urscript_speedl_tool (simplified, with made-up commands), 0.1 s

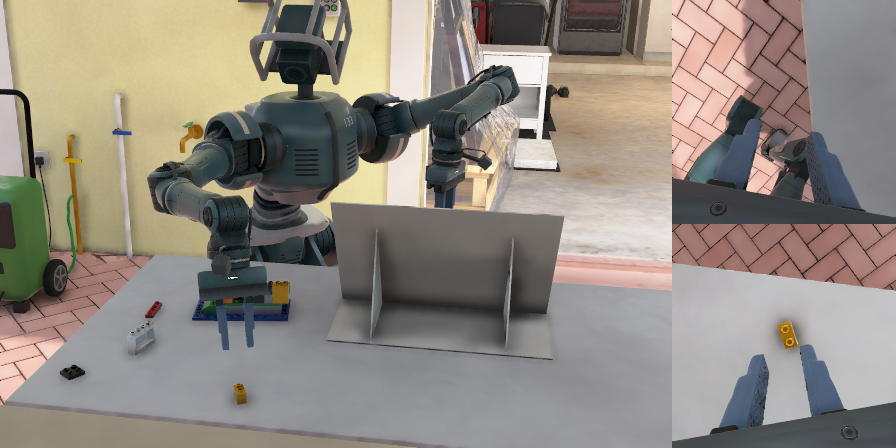R -159 639 1246, 9 95 -30, -98 3 -19, 29. L 249 609 1811, -1 100 0, -51 0 -86, 40. Base. Camera 737, 0 33 94, 100 -1 0

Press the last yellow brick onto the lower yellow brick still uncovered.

right: speedl(in_tool([-0.015, 0.009, 0.129, 0.03, 0.09, -0.29]), a=5)
right: rq_move(188)
left: speedl(in_tool([0.000, 0.000, 0.000, 0.00, 0.00, 0.00]), a=5)
left: rq_move(163)
set_base([0.000, 0.000, 0.00])
